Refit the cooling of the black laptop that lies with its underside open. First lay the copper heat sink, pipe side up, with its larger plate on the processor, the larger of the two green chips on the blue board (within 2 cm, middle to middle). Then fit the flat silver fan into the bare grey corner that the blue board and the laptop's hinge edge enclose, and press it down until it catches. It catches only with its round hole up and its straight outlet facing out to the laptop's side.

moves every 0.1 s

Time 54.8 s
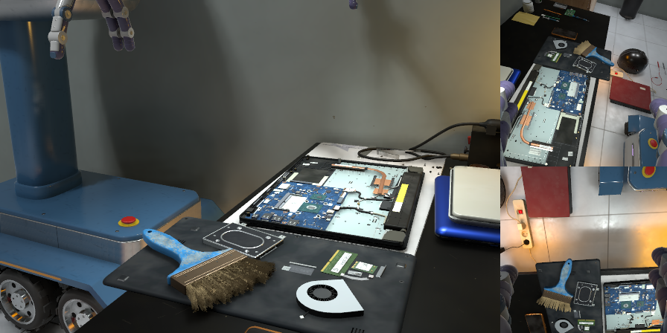C518 R441514449501600499541501591126t500425646i512574647m488574647e367417441 L533496513474557422404489524126t500575645i512426647m488426647e486412586

R495500500 L498499501
R493499500
hold
hold
hold
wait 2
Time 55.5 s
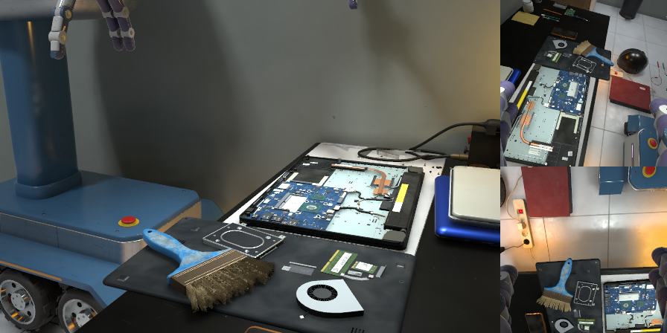C518 R441514449501600499541501591126t500425646i512574647m488574647e367417441 L533496513474557422404489524126t500575645i512426647m488426647e486412586

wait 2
R495499500501501500500t500501500i500499500m500499500
R501499502502504500500t500512500i500488500m500488500
R509498504503509500500
R522497508505516500500t500510499i500490499m500490499
R536495510507523499500t500507499i500490499m500490499
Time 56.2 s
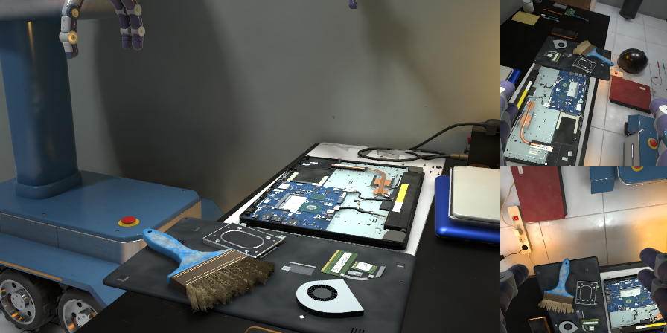C518 R446514451500600503552497585107t500437646i512561647m488561647e378406449 L533496513474557422404489524126t500575645i512426647m488426647e486412586

R548495513509529499500t500506500i500489500m500489500
R554495515511533499500t500506500i500488500m500488500
R556494516512534500500t500506500i500488498m500488498
R556494516512533502500t500507500i500488494m500488494
R556494517513533503500t500508500i500487488m500487488
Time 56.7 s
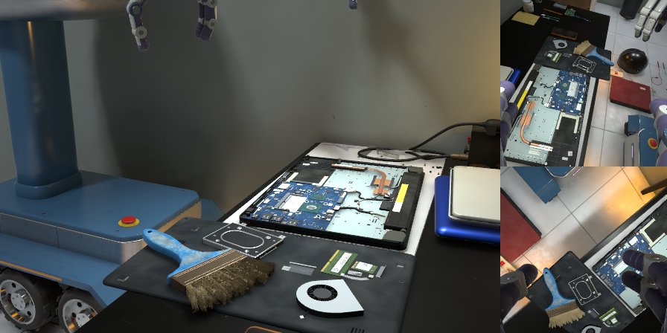C518 R474511459503598519590489542079t500447646i512543644m488543644e413398470 L533496513474557422404489524126t500575645i512426647m488426647e486412586

R556494518514533504500t500509499i500487486m500487486
R556494518514533505500t500509495i500489490m500489490
R554494517514532506500t500509491i500490495m500490495
R550494516513530507500t500510489i500491499m500491499
R542495514512525507500t500512489i500495500m500495500
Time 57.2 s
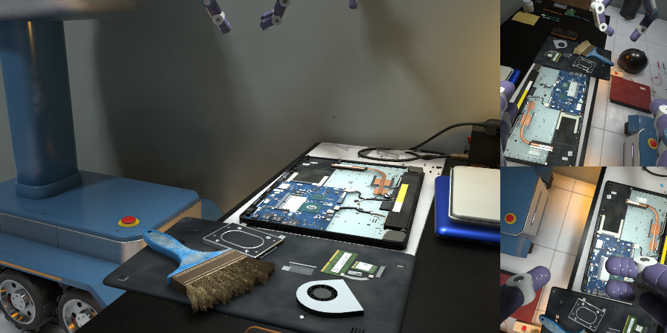C518 R503509468508593536599498485046t500462637i512525631m488525631e434409477 L533496513474557422404489524126t500575645i512426647m488426647e486412586

R531495511509519505500t500510492i500496500m500496500
R519496507506512503500t500508496
R508497503503506501500t500506499
Rt500505500
Rt500505500
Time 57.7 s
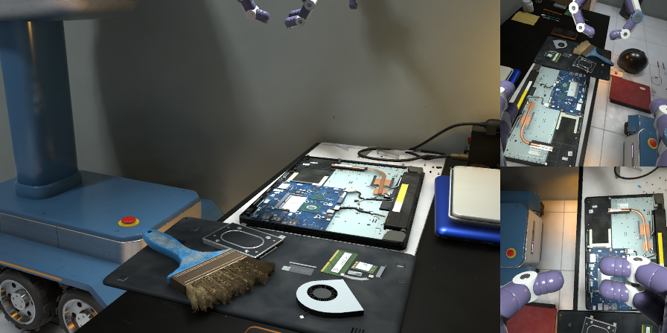C518 R513508471510590543594506466030t500474630i512521631m488521631e440415478 L533496513474557422404489524126t500575645i512426647m488426647e486412586

R498499501t500506498i500497499m500497499
Rt500501499i500498499m500498499
Rt500500501i500501500m500501500
Rt500499501i500501501
R497498501m500501501
hold
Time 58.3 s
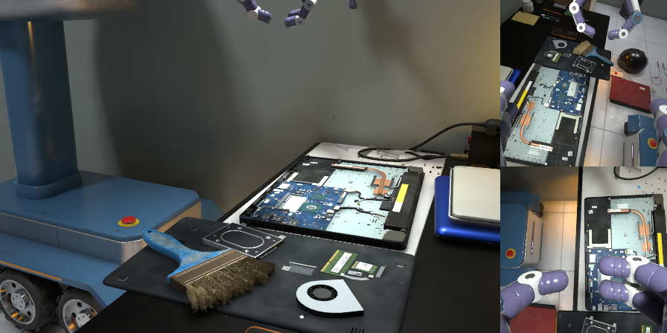C518 R513508471510590543594506466026t500478629i512521631m488521630e439415478 L533496513474557422404489524126t500575645i512426647m488426647e486412586

hold
hold
hold
R498501501
R498503501e512522495 Le509517495
R499505501e511524495
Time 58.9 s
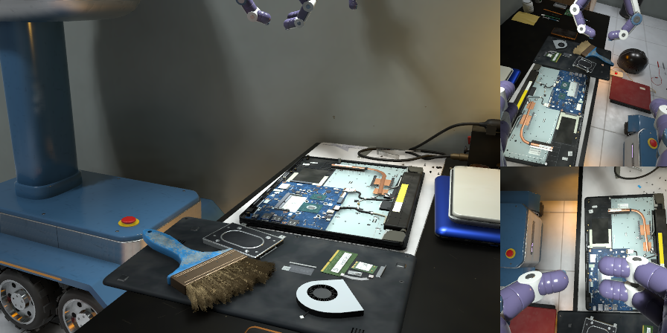C518 R513509471510590543594506466025t500478629i512521631m488521631e439415478 L533496513474557422404489524126t500575645i512426647m488426647e486412586

R499506501e511526495 Le507519495
R498507501e511527495 Le507520495
R498510501e511529495 Le507521496
R498512501e511531495 Le506522496
R499513501e511532495 Le506522496
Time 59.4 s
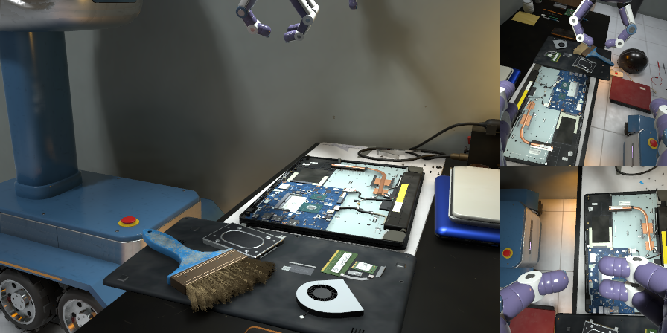C518 R513514471510590543594506466025t500478629i512521631m488521631e439421478 L533496513474557422404489524126t500575645i512426647m488426647e484415587

R498515501e511534495 L498498500e506524496
R498516501e511535495 Le505524496
R498517501e511536495 Le505526497
R499518501e511537495 L499498501e506527497
R499519500e511538495 Le506527497
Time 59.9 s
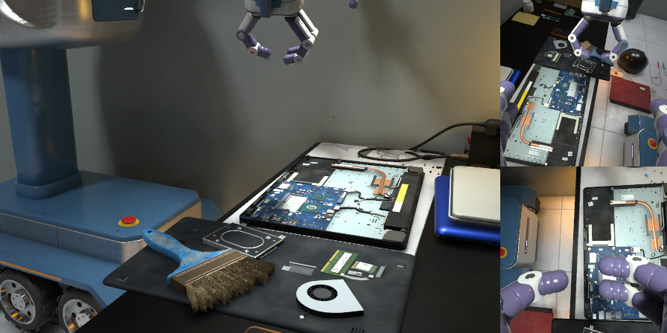C518 R513524471510590543594506466025t500478629i512521631m488521631e439430478 L533495512474557422404489524126t500575645i512426647m488426647e481421588

R498521500e511539495 Le506528496
R498522501e511539495 Le506528496
R498522501e511538495 Le506528496
R499523501e511539495 Le507529496
R499522501e511539495 Le507529496
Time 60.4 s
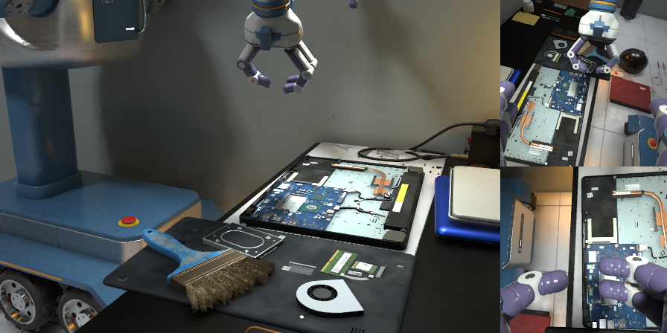C518 R513536471510590543594506466025t500478629i512521631m488521631e440442477 L533495513474557422404489524126t500575645i512426647m488426647e477428590

R498522501e511539495 Le507529495
R498523501e510539495 Le508529495
R498523501e511538495 Le508529495
R499520501e510537495 Le509529495
R499518501e509536496 Le509529495
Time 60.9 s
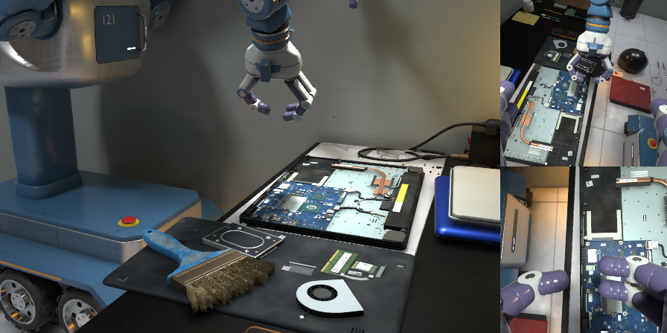C518 R513547471510590543594506466025t500478629i512521631m488521631e440454477 L533495513474557422404489524126t500575645i512426647m488426647e474437591

R499519501e509537496 Le509530495
R498520500e509537495 Le510531494
R498520500e509537495 Le510531494
R498518501e509536496 L498500501e511530494
R499517501e509536496 L498500501e511531494
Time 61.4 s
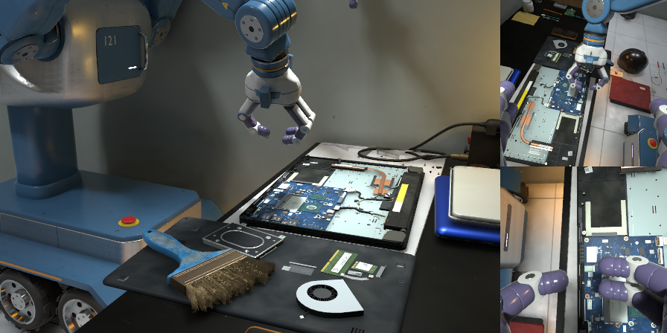C518 R513559471510590543594506466025t500478629i512521631m488521631e440465477 L533496513474557422404489524126t500575645i512426647m488426647e472447592

R499516501e508535496 Le511532494
R499515501e508533496 Le512529493
R498513501e509529496 Le513526493
R498511501e509527495 Le513523493
R499510500e509526495 Le513522493
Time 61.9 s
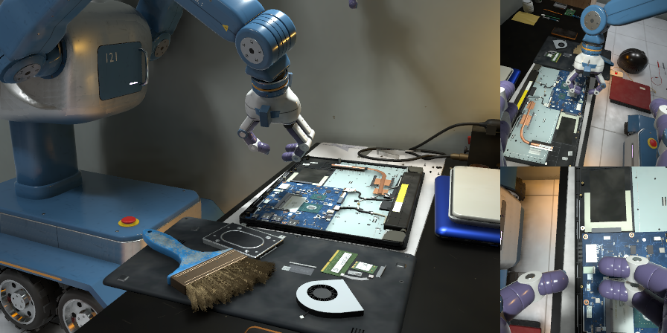C518 R513566471510590543594506466025t500478629i512521631m488521631e440473478 L533495513474557422404489524126t500575645i512426647m488426647e472455592

R499509500e510524495
R498507501e509521495
R498504501e509519496
R499502501
hold
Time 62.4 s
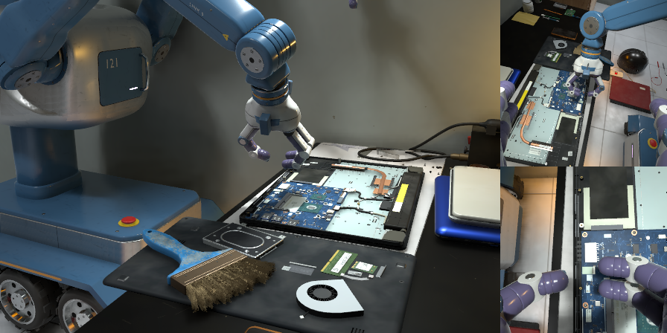C518 R513569471510590543594506466025t500478629i512521631m488521631e440477477 L533495513474557422404489524126t500575645i512426647m488426647e471458592

hold
R495505501500501500500
R492512502
R488520503500501501500
R486525503500501501500
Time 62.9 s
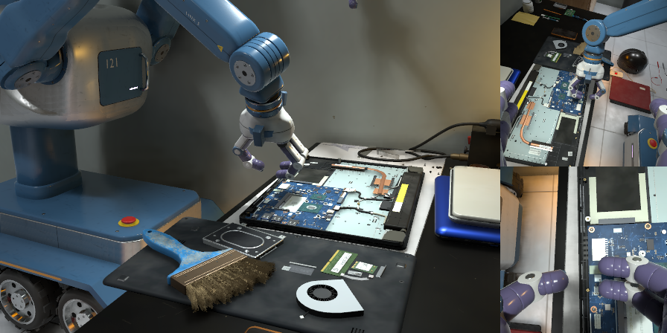C518 R510575472510590543593507465025t500478629i512521631m488521631e440477477 L533495513474557422404489524126t500575645i512426647m488426647e472458592

R489523502
R493518501500501500500
R497513501
R499509501
R498507501
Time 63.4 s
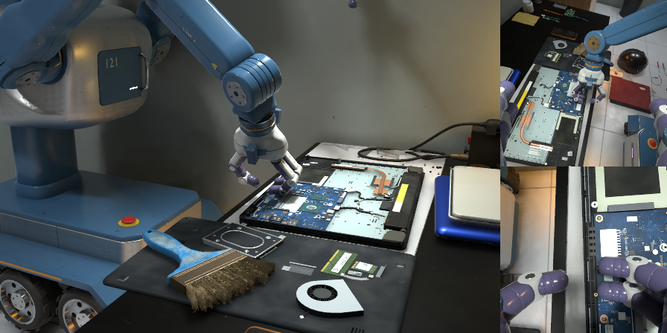C518 R508582472511590543593506464024t500478629i512521631m488519628e441479476 L533495513474557422404489524126t500575645i512426647m488426647e472458592

Rm500502502 L499501500
Rm500503503
Rm500504504
hold
R496502501m500504505
R494500502m500505505
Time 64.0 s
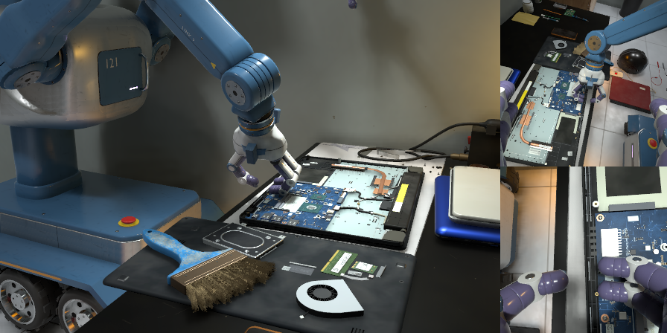C518 R508581472511590542593506464025t500478629i512521631m488520630e441479476 L533496513474557422404489524126t500575645i512426647m488426647e471458592

R490500504
R485501507m500503504
R483502508
R482502508
R482502508m500497500
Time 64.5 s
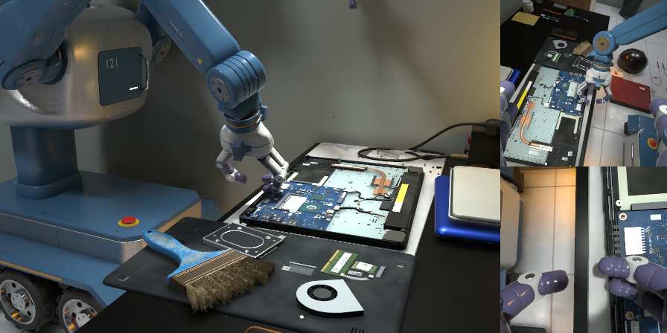C518 R502581474512590542593505464032t500478629i512521631m488533634e437474477 L533496513474557422404489524126t500575645i512426647m488426647e472458592

R481503509m500491499
R480504509m500485497
R479504510m500480496 L499500500
R479504510m500478495
R479504509m500477494
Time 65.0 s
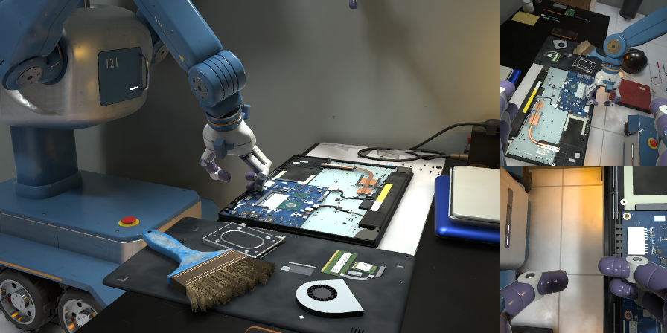C518 R494581478511590542593505464030t500478629i512521631m488529633e433470478 L533496513474557422404489524126t500575645i512426647m488426647e472459592

R480503508m500478493
R480502509m500480493
R482501508m500482493
R484500507
R489500505
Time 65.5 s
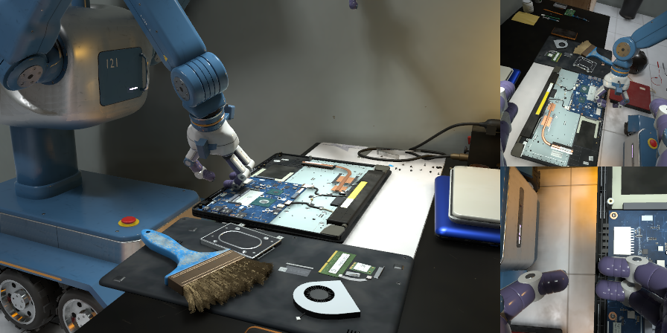C518 R486582481511590543593506464023t500478629i512521631m488517630e430466478 L533496512474557422404489524126t500575645i512426647m488426647e472459592

hold
Rm500492495
Rm500493496
R497498501m500494496
R500494500m500495496
R505487499m500496497
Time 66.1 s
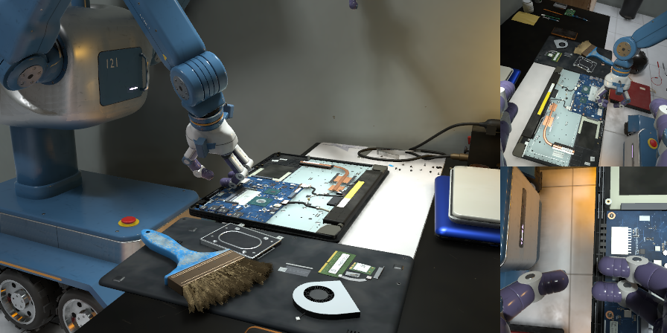C518 R486580481510590543593507464021t500478629i512521631m488513627e429466478 L533496512474557422404489524126t500575645i512426647m488426647e472459592

R513478499499501499500m500501500
R520473499498501498500m500507503
R533478501494502495500m500508504
R545488502491504492500
R551495504490505491500
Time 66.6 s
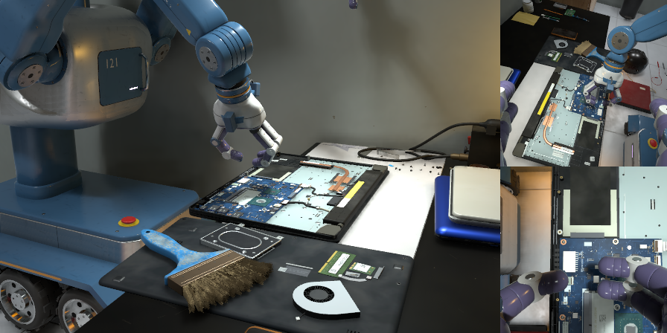C518 R503571481518592534592496460025t500478629i512521631m488520631e432464487 L533496513474557422404489524126t500575645i512426647m488426647e472458592

R554497504489505490500m500502500
R555498504489505489500m500501500
R553498504489506489500
R548498503490505490500
R541498503492504491500
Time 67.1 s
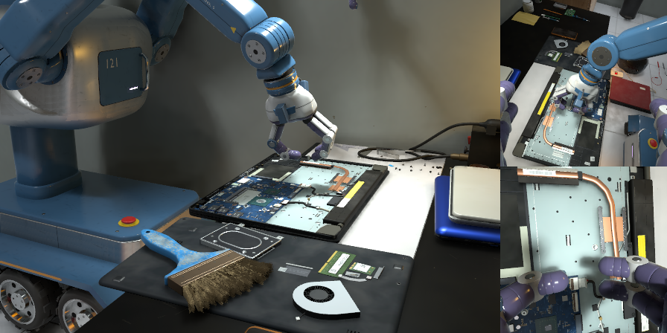C518 R530570482535593514586474456026t500478629i512521631m488521631e442472499 L533496513474557422404489524126t500575645i512426647m488426647e472458592

R530499502494503493500
R519499502496502495500
R508499501498501497500
hold
hold
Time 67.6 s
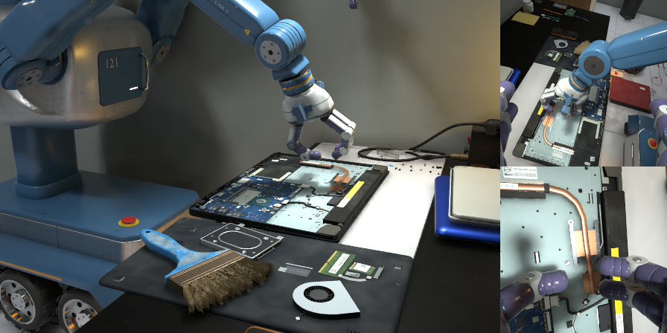C518 R538570482541591508583467455026t500478629i512521631m488521631e445476501 L533496512474557422404489524126t500575645i512426647m488426647e472458592

R499499501500500499500
hold
R499500501500500500500
R500504501500500504500
R503510501501500509500
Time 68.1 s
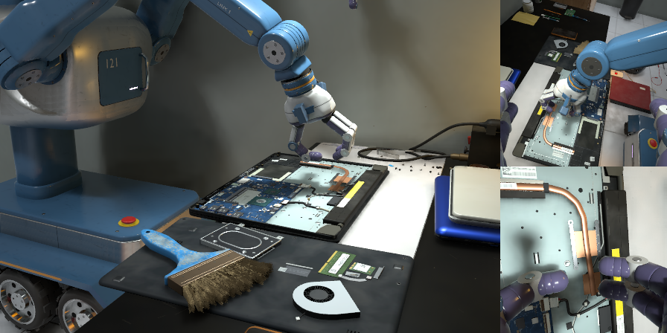C518 R539571482538592508584470455026t500478629i512521631m488521631e446477501 L533496513474557422404489524126t500575645i512426647m488426647e472458592

R505517500502500514500
R506521499502501517500
R504520499501501515500
R502517500500500510500
R500513500500500505500
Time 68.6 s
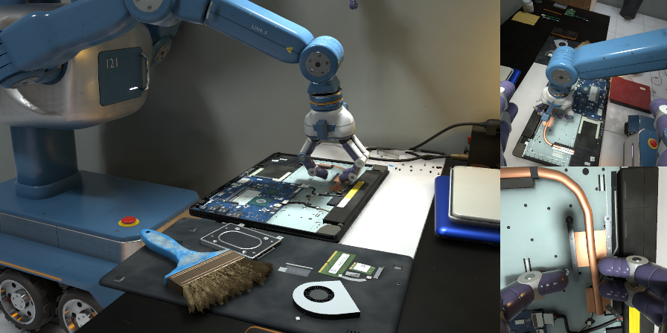C518 R542582482515598510588492454026t500478629i512521631m488521631e456495495 L533496512474557422404489524126t500575645i512426647m488426647e472458592

R499510501
R498505501
hold
hold
R497500502t500505500i500495500m500501501
hold
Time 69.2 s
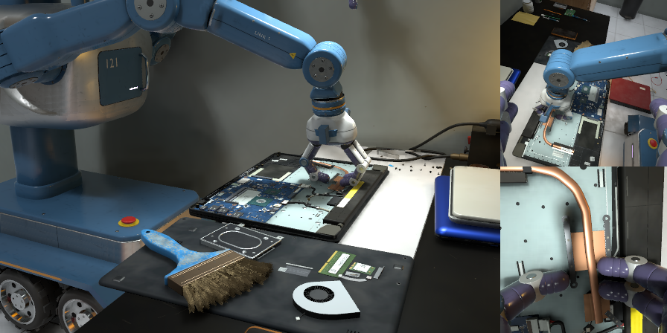C518 R542583481514598510588492453022t500480629i512518631m488520630e457499494 L533496512474557422404489524126t500575645i512426647m488426647e472458592

R497499502t500505500i500495500
Rt500498500i500495500
Rt500499499i500499499
Rt500501498i500497498m500498500
Rt500505498i500496497m500497499
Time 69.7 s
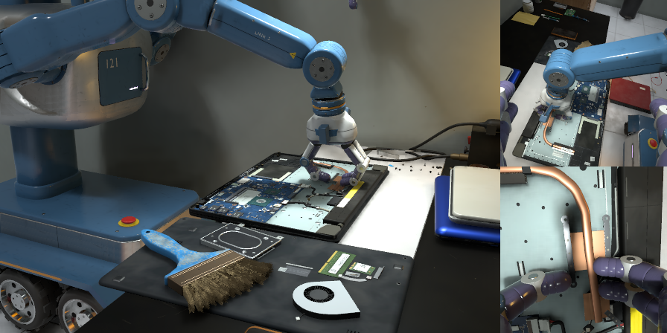C518 R542583481514598510588492453020t500481629i512516631m488520630e457499494 L533496512474557422404489524126t500575645i512426647m488426647e472459592

hold
Rt500504499i500495498m500497500
Rt500502500i500496499m500499501
hold
R496497501
R496494501
R496490500
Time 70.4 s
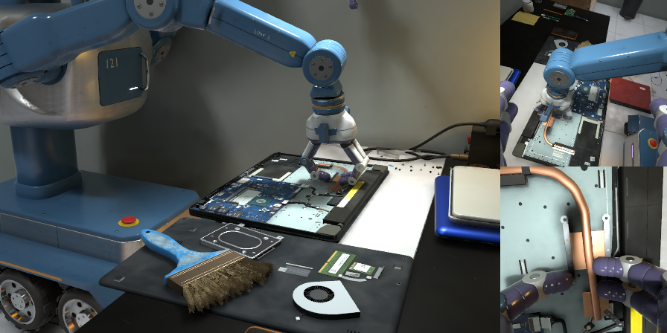C518 R542582481514598510588492453018t500482629i512515631m488519630e456498494 L533496512474557422404489524126t500575645i512426647m488426647e472459592

R495488500t500504499i500496498m500499500
R493486499
R491484497
R485481492
R478481486
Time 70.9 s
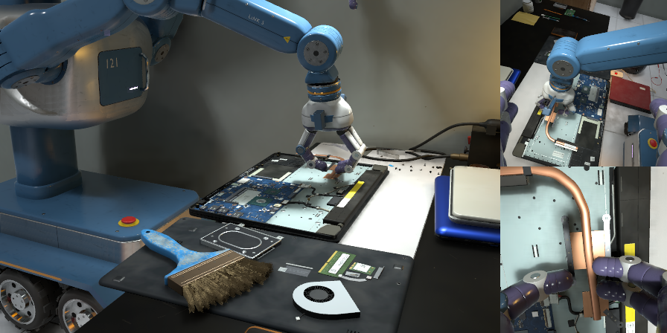C518 R540576480514598510588492453018t500482630i512515631m488518630e454491494 L533496512474557422404489524126t500575645i512426647m488426647e472459592

R469487480
R463495476
R459499474500499500500
R459499474
R460499475
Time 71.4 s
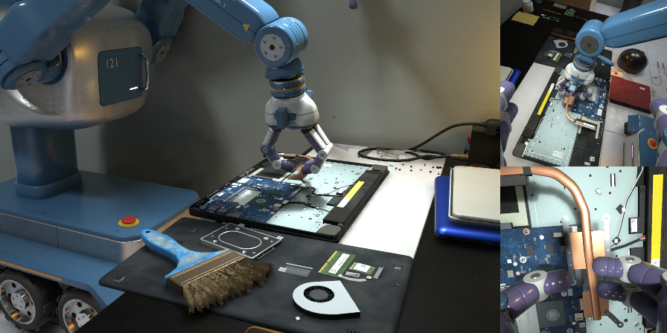C518 R521572466515598511588491454018t500482630i512515631m488518630e443475488 L533496512474557422404489524126t500575645i512426647m488426647e472459592

R460500474
R462500476
R467500479
R476500484
R484499489
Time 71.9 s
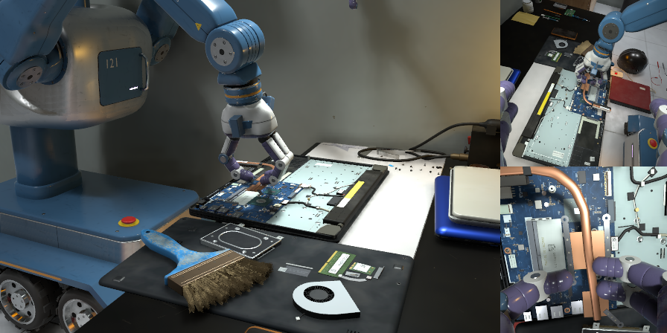C518 R503573455515598511588492454018t500482630i512515631m488518630e432468478 L533496512474557422404489524126t500575645i512426647m488426647e472459592

R491499495t500504497
hold
hold
R499499500
hold
hold
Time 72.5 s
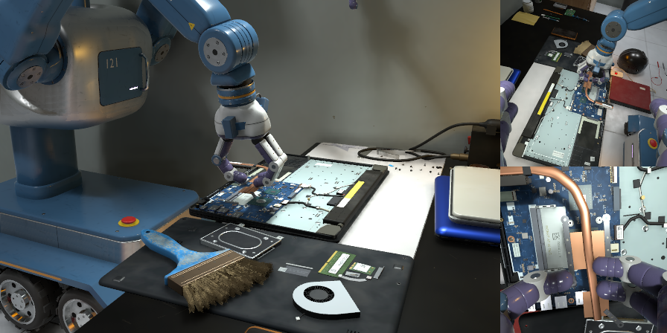C518 R501573453514598510589492454018t500482630i512516631m488518630e430467477 L533496512474557422404489524126t500575645i512426647m488426647e472458592

R500506500502499500500
R500513499503499501500
R500517498504500501500
R500516499503501501500
R499512499502500500500
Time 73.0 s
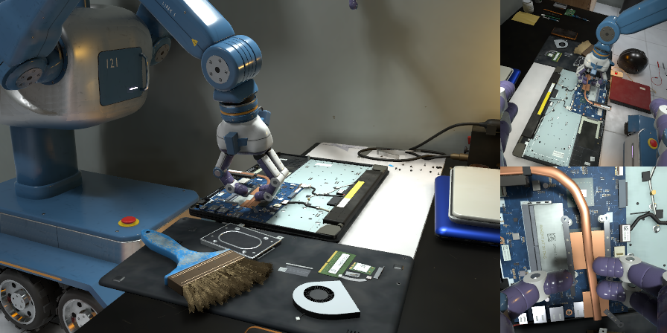C518 R502579453513598515589495454018t500482630i512516631m488518630e433472473 L533496512474557422404489524126t500575645i512426647m488426647e472458592

R499509500
hold
hold
hold
R499500500
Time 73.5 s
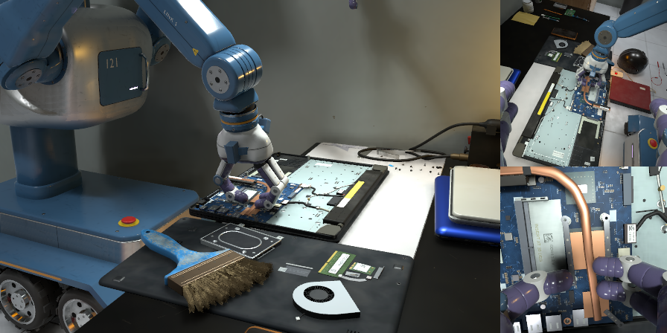C518 R502582453513598516589496455018t500482630i512516631m488518630e434474472 L533496512474557422404489524126t500575645i512426647m488426647e472458592

R499501500
hold
hold
R499499501t500502499i500498499
Rt500500501i500499500m500499500
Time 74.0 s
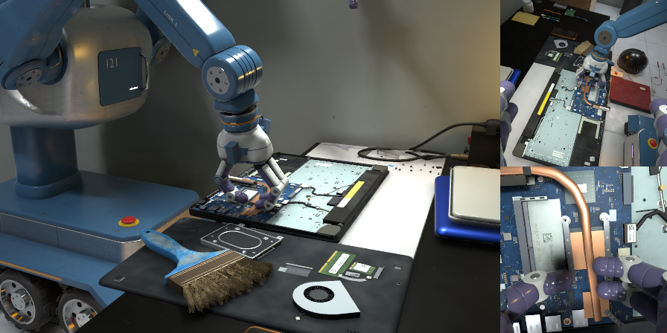C518 R502582453513598516589495454018t500482629i512516631m488518630e434474472 L533496512474557422404489524126t500575645i512426647m488426647e472458592

R499498500t500498500i500502500m500502500
Rt500495500i500505500m500505500
Rt500493500i500509499m500507500
Rt500494500i500507500
Rt500497500i500504500m500501501
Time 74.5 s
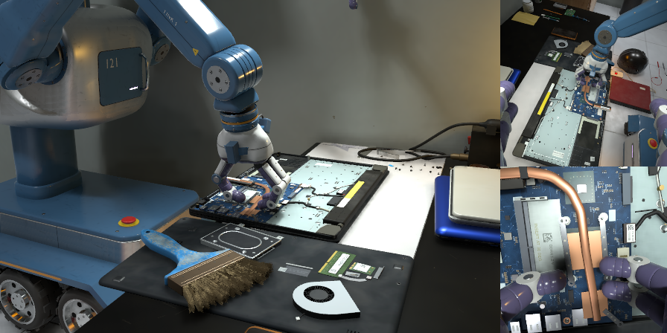C518 R502582453513598516589496454030t500476630i512523631m488524630e434474472 L533496512474557422404489524126t500575645i512426647m488426647e472458592

R498498501t500495501i500504500m500503501
R498492501t500495500
R497485500499500500500t500495500m500502500
R495477496496497498500t500499500
R491472491493492496500
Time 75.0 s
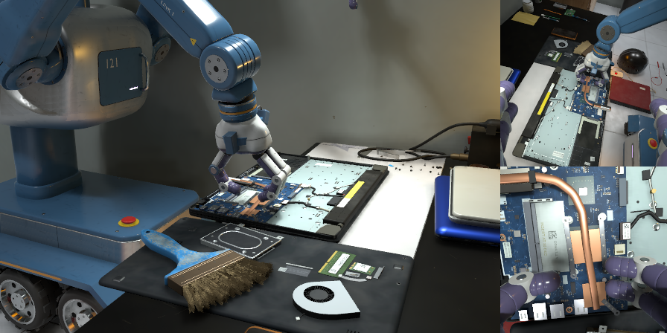C518 R501577452514598514590494456038t500471630i512526631m488527631e431470473 L533496512474557422404489524126t500575645i512426647m488426647e472458592

R484476481487484494500t500501500
R478486471481477493500
R475493465478473493500
R474496464477471495500
R473499462479470499500
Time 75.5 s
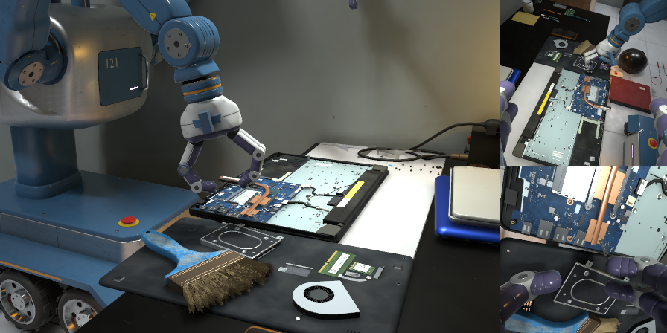C518 R491570437525596491597475500037t500472629i512526631m488527631e415462468 L533496512474557422404489524126t500575645i512426647m488426647e472459592

R472501460481469503500
R471505458484468507500
R471507459486469509500
R473508464489473510500
R477507469492477510500
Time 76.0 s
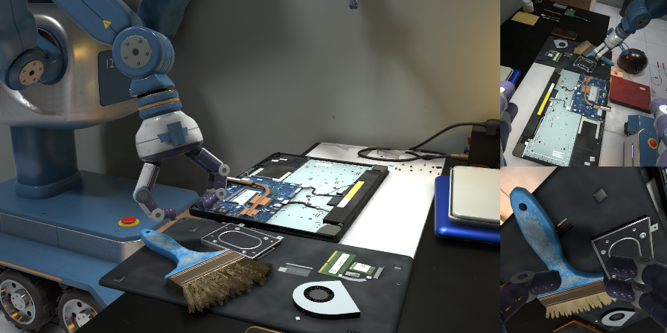C518 R478572416524595481582490556037t500472629i512527631m488527631e400468451 L533496512474557422404489524126t500575645i512426647m488426647e472459592

R483505478495484508500
R488504486497490505500
R493502493498495503500
hold
hold
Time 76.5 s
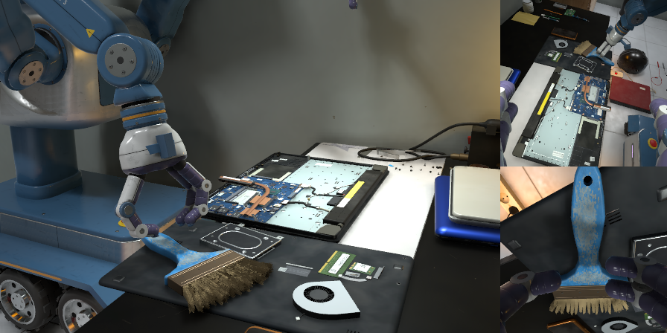C518 R474574409520596480572499570037t500472629i512527631m488527631e397472447 L533496512474557422404489524126t500575645i512426647m488426647e472458592

R497499501
R497500501t500501500i500499500m500499500
R498504500503500501500
R499508500506500503500t500501500
R500514501510499505500
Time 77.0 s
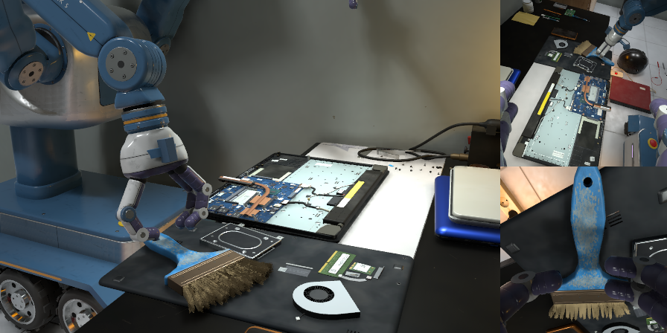C518 R474576409518597484572498570036t500473630i512526631m488526631e399473447 L533496512474557422404489524126t500575645i512426647m488426647e472458592

R502518501512499505500
R502517501510500504500
R501514501506500502500
R499510501
R499508500
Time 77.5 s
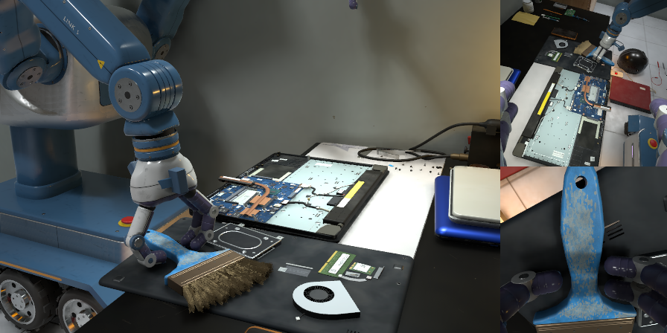C518 R475584410512599498571493570036t500473630i512526631m488526631e408478445 L533496512474557422404489524126t500575645i512426647m488426647e472458592

R498504500500500500500
hold
hold
R498500500t500504501i500495500m500495500
R498499500
Ri500495500m500495500
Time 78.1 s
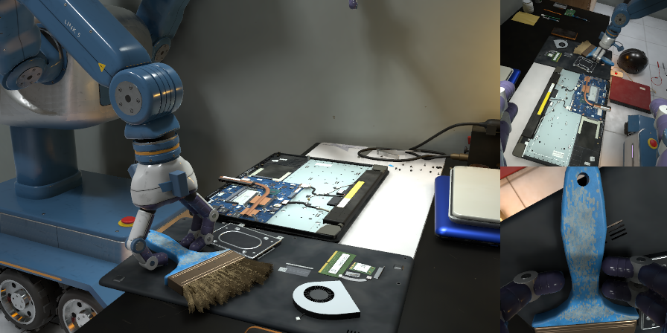C518 R475585410512599498571493570030t500476629i512523631m488523631e409479445 L533496512474557422404489524126t500575645i512426647m488426647e472459592

R498499501t500503500i500495500m500495500
Ri500495500m500495500
Rt500503500i500495500m500495500
Rt500498500i500500499m500495500
Rt500504498i500496498m500496498
